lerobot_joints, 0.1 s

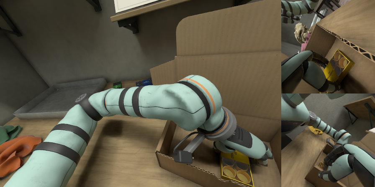R joints 80 77 -15 118 162 -94 12, 434 -146 940, -21 25 -95, 4 97 25, 26, tips 12 20 105, 18 59 105, 3 59 105. L joints 105 51 -57 120 102 -78 22, 502 -26 818, 26 1 -97, -2 100 0, 48, tips 12 -8 105, 18 -68 105, 3 -69 105. Torso joints 44. Base. Head 31 12. Camera 314 46 1127, 66 50 -56, 46 -86 -22
{"right_j1.pos": 80.2, "right_j2.pos": 76.8, "right_j3.pos": -14.8, "right_j4.pos": 117.8, "right_j5.pos": 162.4, "right_j6.pos": -93.7, "right_j7.pos": 12.0, "right_grip.pos": 32, "right_thumb_x.pos": 12.3, "right_thumb_y.pos": 20.1, "right_thumb_z.pos": 104.7, "right_index_x.pos": 18.1, "right_index_y.pos": 58.9, "right_index_z.pos": 105.3, "right_middle_x.pos": 3.2, "right_middle_y.pos": 58.5, "right_middle_z.pos": 105.3, "left_j1.pos": 104.7, "left_j2.pos": 51.3, "left_j3.pos": -56.9, "left_j4.pos": 120.3, "left_j5.pos": 101.8, "left_j6.pos": -77.6, "left_j7.pos": 22.3, "left_grip.pos": 59, "left_thumb_x.pos": 12.1, "left_thumb_y.pos": -8.1, "left_thumb_z.pos": 104.6, "left_index_x.pos": 17.5, "left_index_y.pos": -68.4, "left_index_z.pos": 105.3, "left_middle_x.pos": 3.4, "left_middle_y.pos": -68.5, "left_middle_z.pos": 105.2, "t1.pos": 43.6, "forward.pos": 0.0, "left.pos": 0.0, "turn_left.pos": 0.0, "pan.pos": 30.5, "tilt.pos": 12.4}

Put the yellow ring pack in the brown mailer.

{"right_j1.pos": 80.1, "right_j2.pos": 76.9, "right_j3.pos": -14.7, "right_j4.pos": 117.8, "right_j5.pos": 162.5, "right_j6.pos": -93.7, "right_j7.pos": 12.0, "right_grip.pos": 32, "right_thumb_x.pos": 12.5, "right_thumb_y.pos": 19.7, "right_thumb_z.pos": 104.4, "right_index_x.pos": 18.1, "right_index_y.pos": 59.3, "right_index_z.pos": 105.4, "right_middle_x.pos": 3.1, "right_middle_y.pos": 59.3, "right_middle_z.pos": 105.0, "left_j1.pos": 107.9, "left_j2.pos": 51.8, "left_j3.pos": -56.1, "left_j4.pos": 119.4, "left_j5.pos": 105.7, "left_j6.pos": -79.0, "left_j7.pos": 22.7, "left_grip.pos": 62, "left_thumb_x.pos": 12.1, "left_thumb_y.pos": -7.1, "left_thumb_z.pos": 104.6, "left_index_x.pos": 17.5, "left_index_y.pos": -70.4, "left_index_z.pos": 105.3, "left_middle_x.pos": 3.4, "left_middle_y.pos": -69.6, "left_middle_z.pos": 105.2, "t1.pos": 43.6, "forward.pos": 0.0, "left.pos": 0.0, "turn_left.pos": 0.0, "pan.pos": 30.5, "tilt.pos": 12.4}
